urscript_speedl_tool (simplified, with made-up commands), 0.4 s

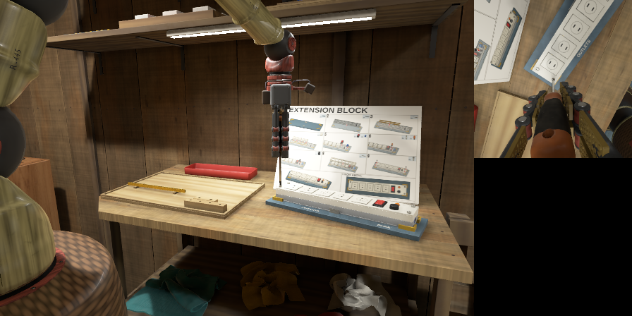R 115 170 881, 1 100 1, -4 1 -100, 27. Base. Camera 1130, 0 21 98, 100 2 0

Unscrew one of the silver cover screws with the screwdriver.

speedl(in_tool([0.002, 0.002, -0.015, 0.00, 0.00, -1.27]), a=5)
rq_move(255)
set_base([0.000, 0.000, 0.000])
